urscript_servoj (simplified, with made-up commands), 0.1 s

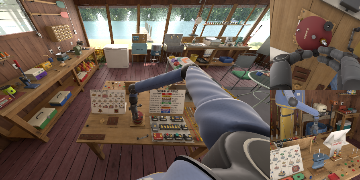R joints 83 42 -112 106 -66 -13 -23, 671 -236 105, 0 0 -100, -100 8 0, 13, tips 0 -18 159, 15 17 160, -15 18 161. Torso joints 920. Base. Camera 138 -39 934, 72 -28 -63, -37 -93 0
servoj([1.4443, 0.7303, -1.9496, 1.8491, -1.1529, -0.2183, -0.3989])
rq_move(233)
set_thumb([0.000, -0.018, 0.159])
set_index([0.015, 0.017, 0.160])
set_middle([-0.015, 0.018, 0.161])
set_torso([0.920])
set_base([0.000, 0.000, 0.0000])

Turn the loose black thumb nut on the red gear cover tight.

servoj([1.4433, 0.7340, -1.9481, 1.8517, -1.1491, -0.2176, -0.3180])
rq_move(234)
set_thumb([0.000, -0.018, 0.157])
set_index([0.015, 0.017, 0.159])
set_middle([-0.015, 0.016, 0.159])
set_base([0.000, 0.000, 0.0002])
